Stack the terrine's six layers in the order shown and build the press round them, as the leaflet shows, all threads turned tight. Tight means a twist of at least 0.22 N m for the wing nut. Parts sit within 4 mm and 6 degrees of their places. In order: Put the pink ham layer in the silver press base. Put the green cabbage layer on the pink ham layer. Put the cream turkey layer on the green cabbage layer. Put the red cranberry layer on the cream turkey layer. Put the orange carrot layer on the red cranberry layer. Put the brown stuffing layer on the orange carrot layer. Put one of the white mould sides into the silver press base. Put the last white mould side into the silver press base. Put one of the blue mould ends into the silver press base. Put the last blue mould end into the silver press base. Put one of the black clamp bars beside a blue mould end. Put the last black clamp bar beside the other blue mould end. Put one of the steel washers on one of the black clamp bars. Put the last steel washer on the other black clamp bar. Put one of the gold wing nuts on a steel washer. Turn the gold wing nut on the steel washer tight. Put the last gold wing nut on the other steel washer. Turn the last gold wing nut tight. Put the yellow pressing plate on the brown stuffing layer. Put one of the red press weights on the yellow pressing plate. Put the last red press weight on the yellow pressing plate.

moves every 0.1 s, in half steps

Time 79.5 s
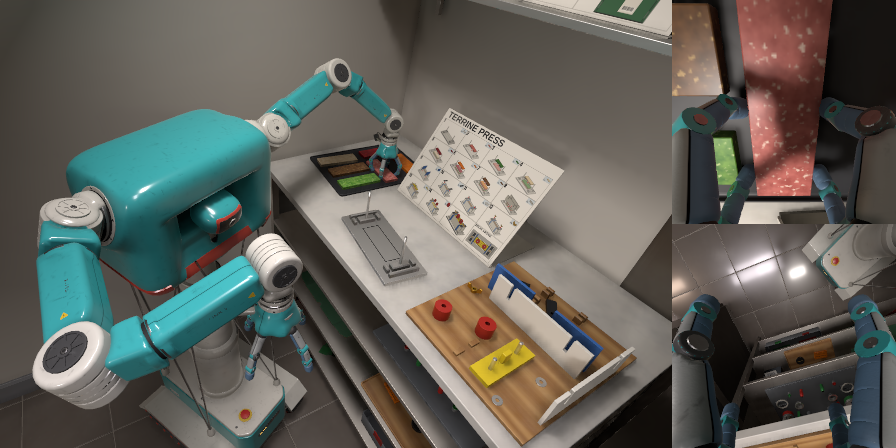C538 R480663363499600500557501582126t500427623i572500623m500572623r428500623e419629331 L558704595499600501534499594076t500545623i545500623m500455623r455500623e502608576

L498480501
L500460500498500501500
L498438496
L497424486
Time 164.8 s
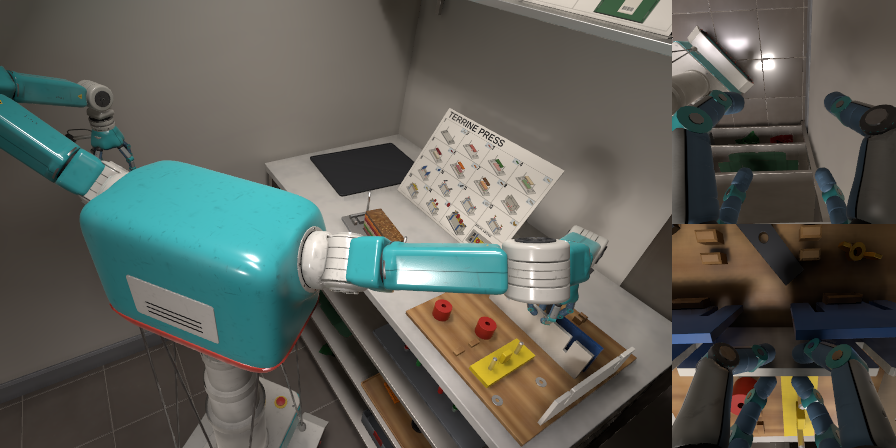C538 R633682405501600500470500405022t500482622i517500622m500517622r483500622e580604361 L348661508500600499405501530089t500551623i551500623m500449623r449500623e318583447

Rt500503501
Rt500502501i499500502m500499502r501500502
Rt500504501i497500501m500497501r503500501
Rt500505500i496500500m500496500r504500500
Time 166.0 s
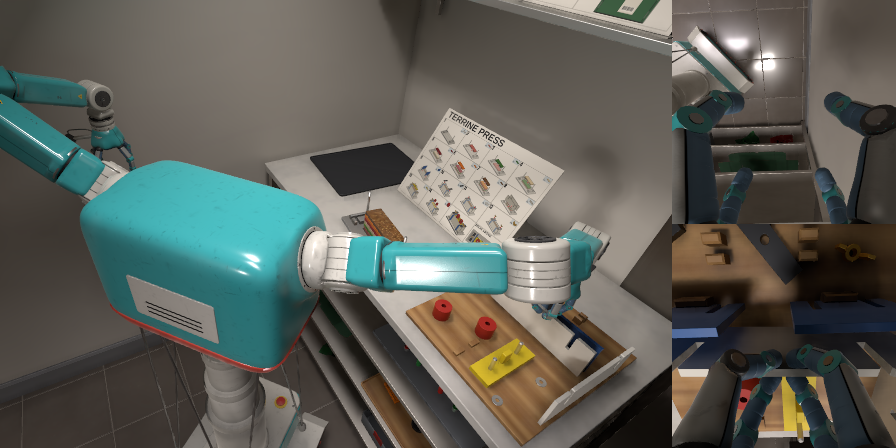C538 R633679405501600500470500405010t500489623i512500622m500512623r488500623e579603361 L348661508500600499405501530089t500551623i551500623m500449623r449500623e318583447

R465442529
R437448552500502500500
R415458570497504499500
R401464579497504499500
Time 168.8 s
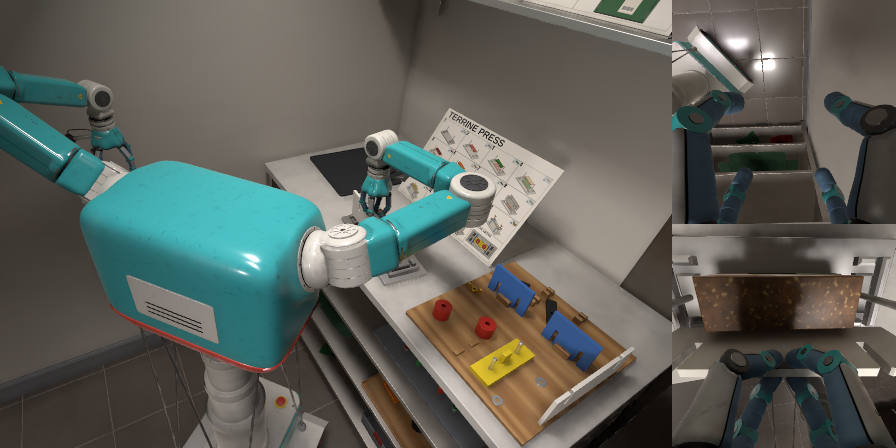C538 R537674485503600493459495409010t500489623i512500622m500512623r488500623e577620429 L348661508500600499405501530089t500551623i551500623m500449623r449500623e318583447

R507500501
R513502504
R513506503
R504508500
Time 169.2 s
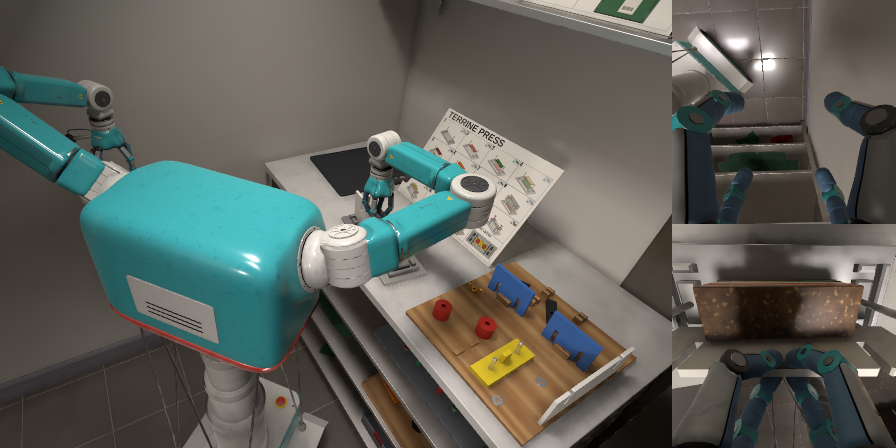C538 R540676485503600493459495409010t500489623i512500622m500512623r488500623e578621429 L348661508500600499405501530089t500551623i551500623m500449623r449500623e318583447

R500510500
R498510501
R496510502
R496508502
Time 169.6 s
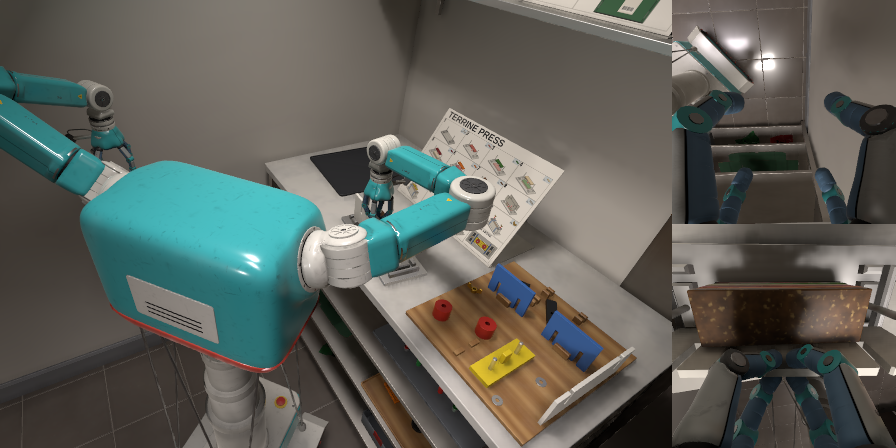C538 R539678486503600493459495409010t500489623i512500622m500512623r488500623e577622429 L348661508500600499405501530089t500551623i551500623m500449623r449500623e318583447

R500508500501500502500
R501508497504500503500t500508496i488500494m500486492
R502510495508500503500
R503510492511500504500
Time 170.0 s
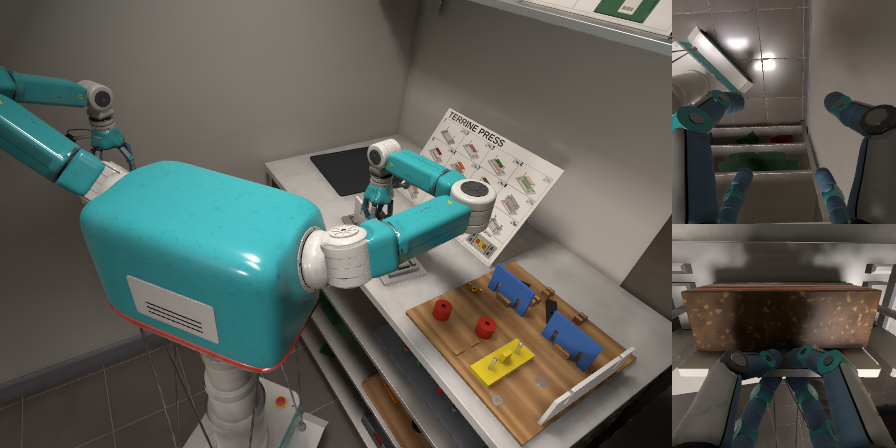C538 R540681485501600496459497409010t500488623i512500622m500512623r488500623e578624428 L348661508500600499405501530089t500551623i551500623m500449623r449500623e318583447

R503508492
R501504493503500501500
hold
hold
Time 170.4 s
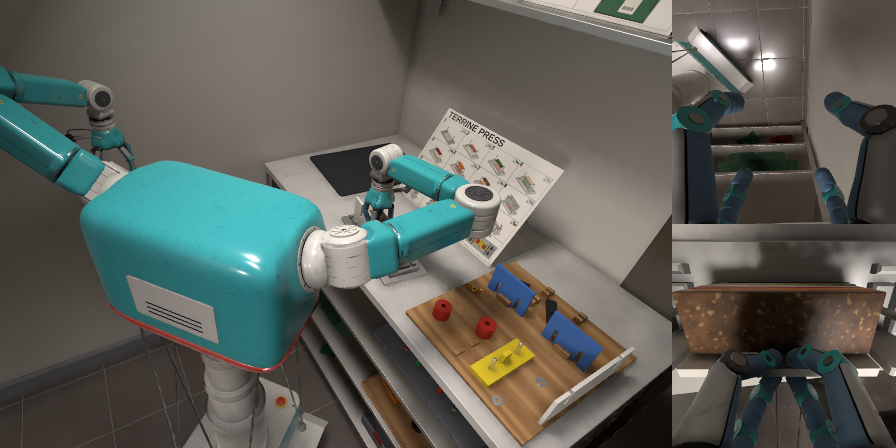C538 R540683484500600499459499409010t500488623i512500623m500512623r488500623e580624425 L348661508500600499405501530089t500551623i551500623m500449623r449500623e318583447

hold
hold
Rt500507497i491499496m500490495r510499495
Rt500502499i497500499m500496499r503500499
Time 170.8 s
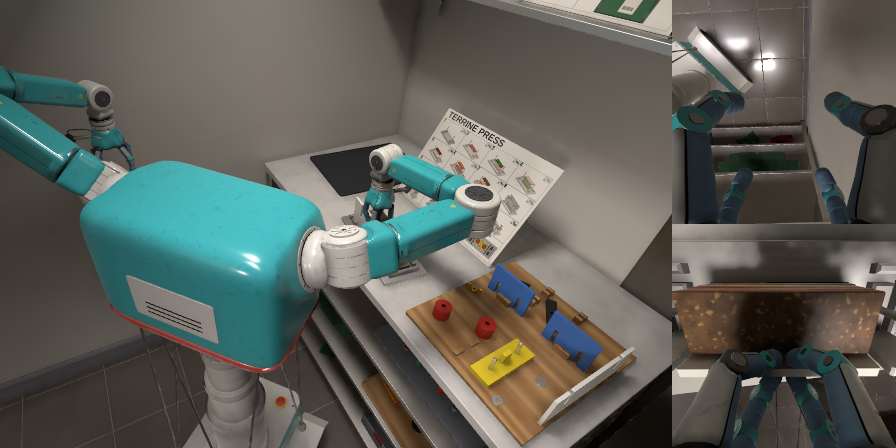C538 R540683484500600499459499409010t500488623i512500623m500512623r488500623e580624425 L348661508500600499405501530089t500551623i551500623m500449623r449500623e318583447

Rt500499500i501500500m500501500r499500500
Rt500498500i502500500m500502500r498500500
Rt500497499i503500499m500503499r497500499
Rt500496500i504500500m500504500r496500500
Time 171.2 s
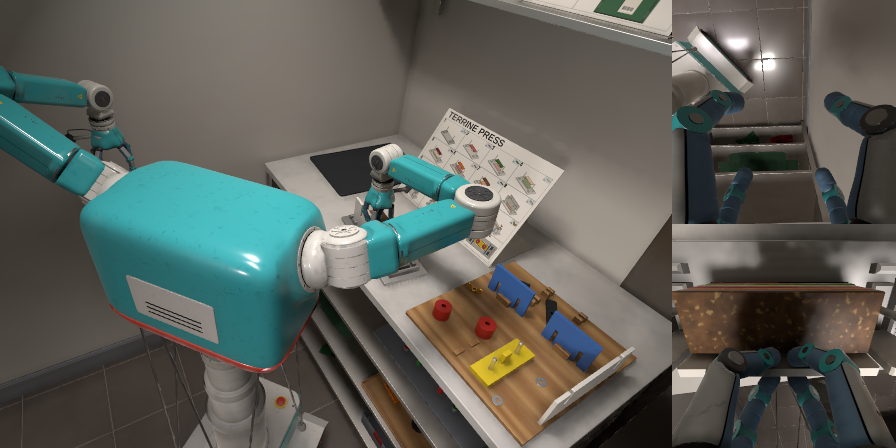C538 R540683484500600499459499409014t500486623i514500623m500514623r486500623e580624425 L348661508500600499405501530089t500551623i551500623m500449623r449500623e318583447

Rt500493500i507500500m500507500r493500500
hold
hold
Rt500499500
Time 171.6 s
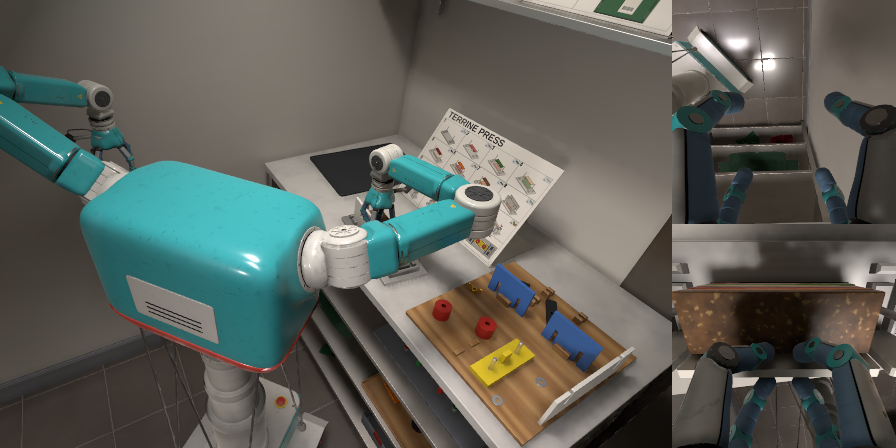C538 R540683484500600499459499409027t500479623i520500623m500520623r480500623e580624425 L348661508500600499405501530089t500551623i551500623m500449623r449500623e318583447

R499496498
R499478498
R503456496t500497500i503500500m500503500r497500500
R516440483502502499500
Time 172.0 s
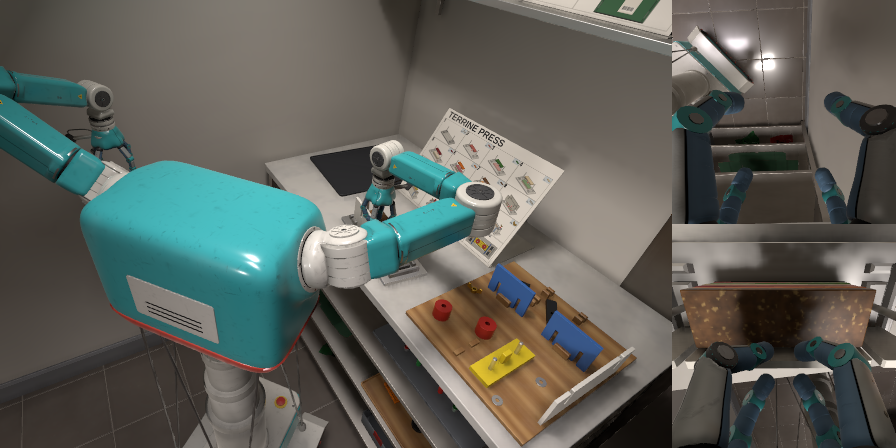C538 R540678484500600499459499409029t500479623i521500623m500521623r479500623e580622425 L348661508500600499405501530089t500551623i551500623m500449623r449500623e318583447

R531436464500508500500
R555454436500522500500
R576478412500534500500
R585492403500536500500
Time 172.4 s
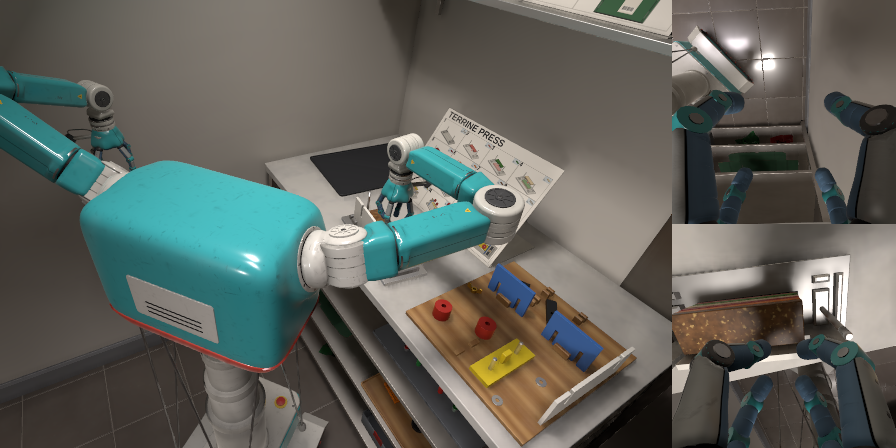C538 R549669474500600500449500414034t500476623i523500623m500524623r476500623e586616408 L348661508500600499405501530089t500551623i551500623m500449623r449500623e318583447

R586496400500534500500
R585498403500534500500
R585498403498534501500
R587498402500534500500
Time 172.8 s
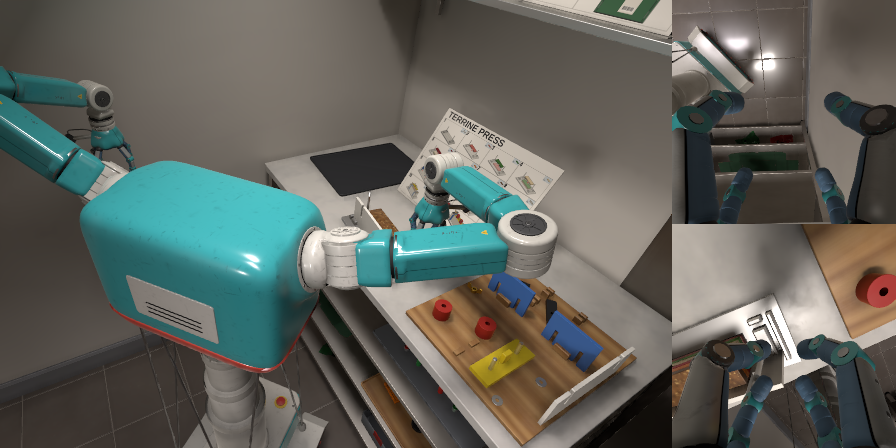C538 R568669453500600500428500430034t500476623i524500623m500524623r476500623e586610381 L348661508500600499405501530089t500551623i551500623m500449623r449500623e318583447

R587498402500534500500
R585498403500534500500
R585498403500532500500
R587498402499532498500
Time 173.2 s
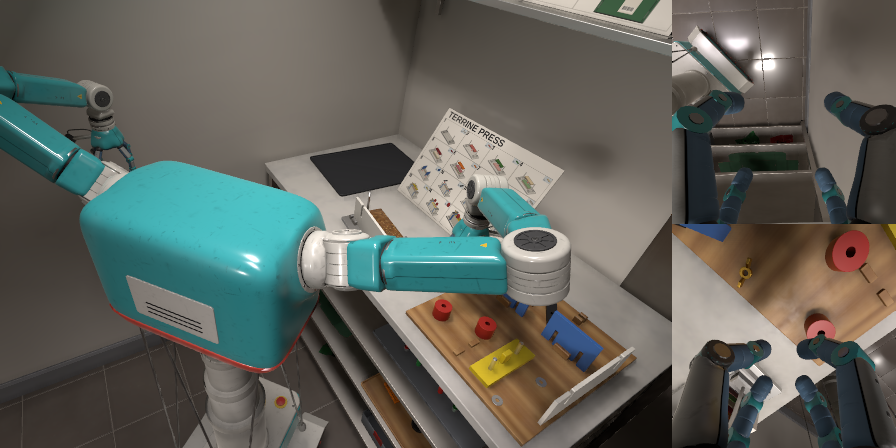C538 R589669429500600500412500453034t500476623i524500623m500524623r476500623e578601359 L348661508500600499405501530089t500551623i551500623m500449623r449500623e318583447

R587498402497534499500e463478445
R585498403498534501500e468486455
R586498405500534500500e473488464
R587500402499534498500
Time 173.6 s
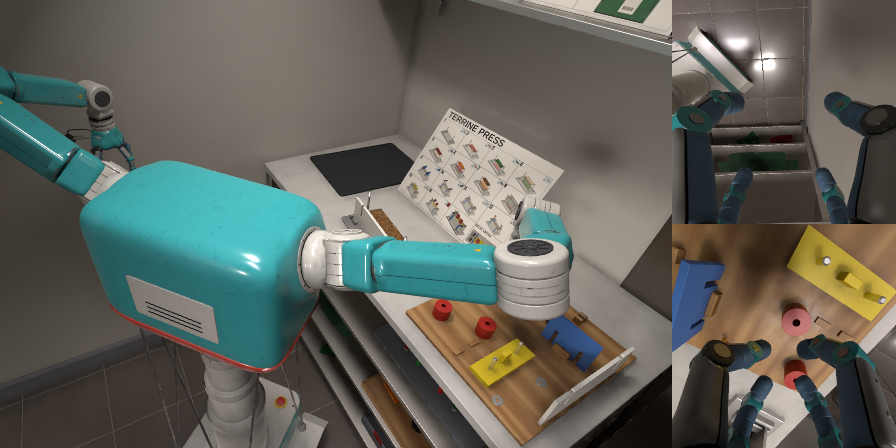C538 R605669411500600500403500474034t500476623i524500623m500524623r476500623e571597349 L348661508500600499405501530089t500551623i551500623m500449623r449500623e318583447

R585498403499532498500
R585498403500532500500
R586498405500534500500
R586500405499534498500
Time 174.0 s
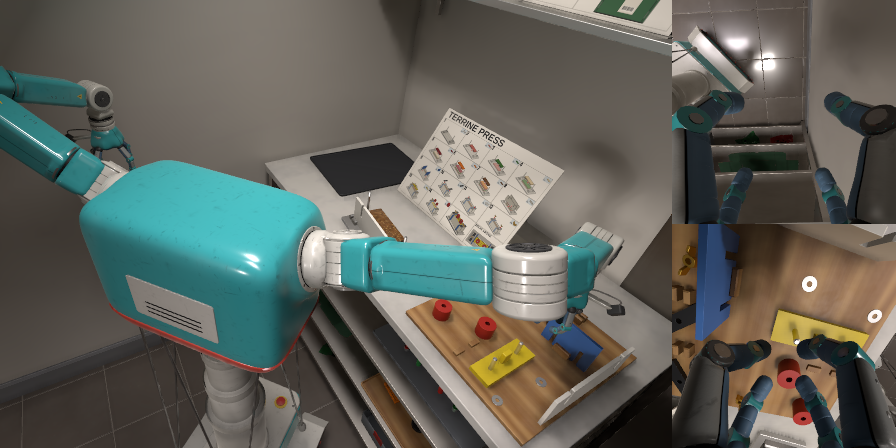C538 R624669389500600500400500499034t500476623i524500623m500524623r476500623e569596347 L348661508500600499405501530089t500551623i551500623m500449623r449500623e318583447

R584500406499534498500
R578506411500532500500
R567514425500526500500
R544524453499516498500
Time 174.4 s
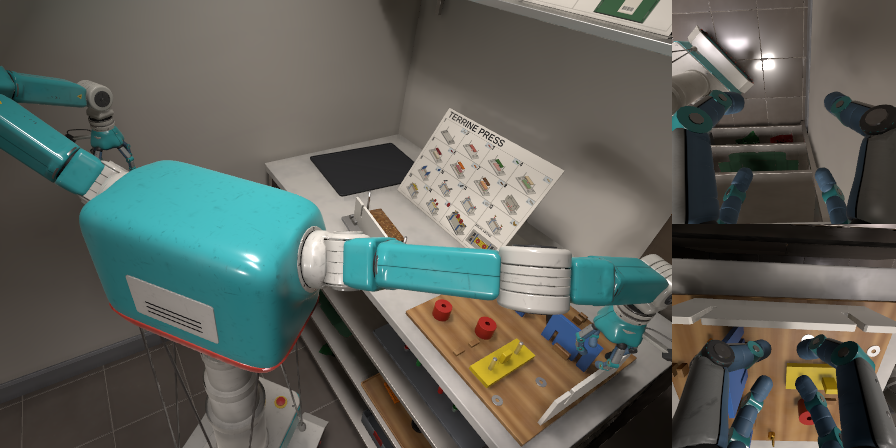C538 R643671368500600500403500525034t500476623i524500623m500524623r476500623e575600353 L348661508500600499405501530089t500551623i551500623m500449623r449500623e318583447

R517530480
R502520495
R500506500
hold
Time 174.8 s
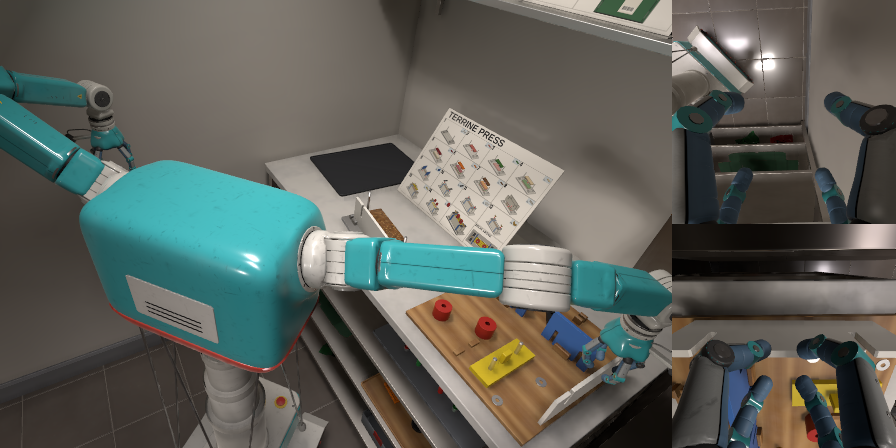C538 R645675365500600500404500528034t500476623i524500623m500524623r476500623e576602355 L348661508500600499405501530089t500551623i551500623m500449623r449500623e318583447

R500498500
R500500500
R499512498
R498526501499500498500
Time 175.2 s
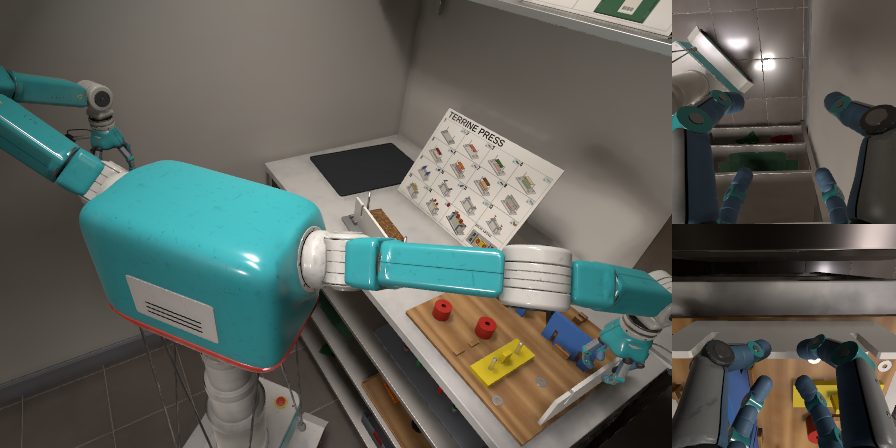C538 R645676366501600500404501528034t500476623i524500623m500524623r476500623e577603355 L348661508500600499405501530089t500551623i551500623m500449623r449500623e318583447

R498530501
R500526500t500504500i497500500m500496500r503500500
R500514500t500505500i496500500m500495500r504500500
Rt500505500i496500500r504500500
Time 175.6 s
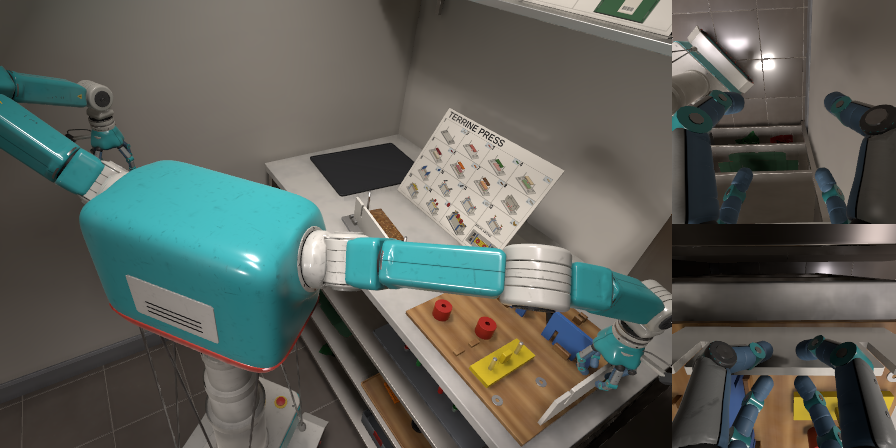C538 R645682366501600499404501528028t500479623i522500623m500521623r478500623e578604356 L348661508500600499405501530089t500551623i551500623m500449623r449500623e318583447

Rt500505500i496500500m500495500r504500500
R499498498t500505500i496500500m500495500r504500500
Rt500505500i496500500m500495500r504500500
Rt500505500i495500500m500495500r505500500
